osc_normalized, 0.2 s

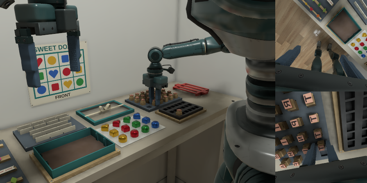R 349 -415 29, 0 0 -100, -87 49 0, 27. L 384 162 295, 0 0 -100, 0 -100 0, 110. Base. Camera 91 515 398, 32 -89 -32, -94 -34 -1

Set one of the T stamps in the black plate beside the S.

[0.002, 0.000, 0.000, 0.000, 0.000, 0.000, 1.00, 0.000, 0.000, 0.000, 0.000, 0.000, 0.000, -1.00, 0.000, 0.000, 0.000]
